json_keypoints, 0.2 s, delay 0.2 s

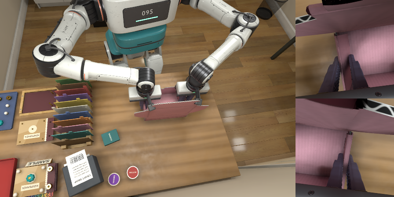R 439 -107 29, 1 0 -100, -22 -98 0, 9. L 481 82 41, 0 -1 -100, -22 -98 0, 21. Base. Camera 709 -229 791, -36 19 -91, 34 94 6
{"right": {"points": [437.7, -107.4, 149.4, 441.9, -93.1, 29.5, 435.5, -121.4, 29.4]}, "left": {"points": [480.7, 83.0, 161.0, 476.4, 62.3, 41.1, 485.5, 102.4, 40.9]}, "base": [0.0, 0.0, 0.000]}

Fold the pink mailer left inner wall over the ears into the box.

{"right": {"points": [437.7, -108.5, 146.6, 440.4, -98.6, 26.6, 436.0, -118.1, 26.5]}, "left": {"points": [481.8, 85.6, 159.3, 479.4, 76.3, 39.2, 483.8, 95.8, 39.3]}, "base": [0.0, -0.1, 0.000]}
